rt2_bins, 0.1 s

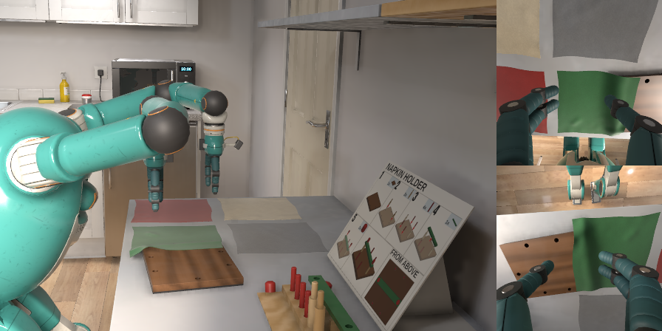R 337 -101 149, 1 0 -100, 3 100 0, 66, tips 0 -47 146, 12 37 147, -12 37 147. L 505 49 149, 0 0 -100, -2 -100 0, 68, tips 0 47 146, 12 -38 147, -12 -38 147. Base. Camera 310 -1509 559, 18 96 -22, 98 -18 3

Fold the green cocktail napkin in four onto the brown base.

0 126 139 123 130 129 126 143 128 130 128 128 128 128 128 128 128 125 123 124 128 128 128 140 128 127 128 128 129 128 128 129 128 128 128 128
